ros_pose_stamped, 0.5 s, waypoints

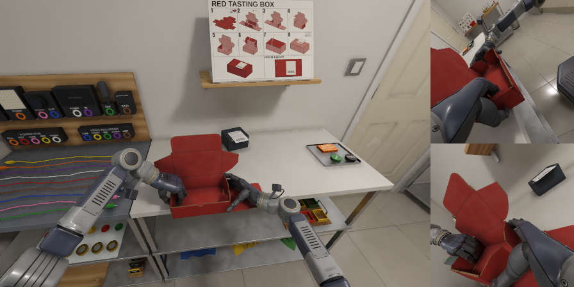R 538 -89 864, -2 99 -15, 100 3 5, 96, tips 15 -29 113, 21 124 113, 4 123 114, -12 118 115, -27 115 94. L 524 95 848, 0 0 -100, -2 100 0, 8, tips 16 -36 123, 20 -58 124, 4 -60 124, -12 -59 121, -28 -62 109. Base. Head -7 36. Camera 117 -9 1396, 81 -10 -58, -12 -99 0
right_pose: {position: {x: 0.5376, y: -0.0890, z: 0.8637}, orientation: {x: -0.517, y: -0.555, z: -0.469, w: 0.452}}
right_gripper: {position: 0.0960}
right_thumb: {thumb_x: 0.0149, thumb_y: -0.0293, thumb_z: 0.1133}
right_index: {index_x: 0.0213, index_y: 0.1236, index_z: 0.1130}
right_middle: {middle_x: 0.0040, middle_y: 0.1234, middle_z: 0.1143}
right_ring: {ring_x: -0.0123, ring_y: 0.1183, ring_z: 0.1148}
right_little: {little_x: -0.0273, little_y: 0.1150, little_z: 0.0942}
left_pose: {position: {x: 0.5239, y: 0.0952, z: 0.8477}, orientation: {x: 0.011, y: -1.000, z: -0.002, w: 0.001}}
left_gripper: {position: 0.0084}
left_thumb: {thumb_x: 0.0159, thumb_y: -0.0357, thumb_z: 0.1228}
left_index: {index_x: 0.0203, index_y: -0.0582, index_z: 0.1238}
left_middle: {middle_x: 0.0041, middle_y: -0.0598, middle_z: 0.1235}
left_ring: {ring_x: -0.0125, ring_y: -0.0592, ring_z: 0.1213}
left_little: {little_x: -0.0277, little_y: -0.0619, little_z: 0.1093}
base: {forward: 0.0000, left: 0.0000, turn_left: 0.000}
head: {pan: -0.120, tilt: 0.621}

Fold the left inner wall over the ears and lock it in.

right_pose: {position: {x: 0.5367, y: -0.0867, z: 0.8536}, orientation: {x: -0.508, y: -0.532, z: -0.477, w: 0.481}}
right_thumb: {thumb_x: 0.0152, thumb_y: -0.0284, thumb_z: 0.1131}
right_index: {index_x: 0.0211, index_y: 0.1216, index_z: 0.1136}
right_middle: {middle_x: 0.0040, middle_y: 0.1230, middle_z: 0.1143}
right_ring: {ring_x: -0.0123, ring_y: 0.1178, ring_z: 0.1150}
right_little: {little_x: -0.0281, little_y: 0.1154, little_z: 0.0939}
left_pose: {position: {x: 0.5248, y: 0.0944, z: 0.8475}, orientation: {x: 0.010, y: -1.000, z: -0.001, w: 0.001}}
left_gripper: {position: 0.0000}
left_thumb: {thumb_x: 0.0178, thumb_y: -0.0600, thumb_z: 0.1132}
left_index: {index_x: 0.0204, index_y: -0.0464, index_z: 0.1199}
left_middle: {middle_x: 0.0040, middle_y: -0.0529, middle_z: 0.1219}
left_ring: {ring_x: -0.0125, ring_y: -0.0570, ring_z: 0.1202}
left_little: {little_x: -0.0278, little_y: -0.0575, little_z: 0.1093}
base: {forward: -0.0008, left: -0.0003, turn_left: 0.000}
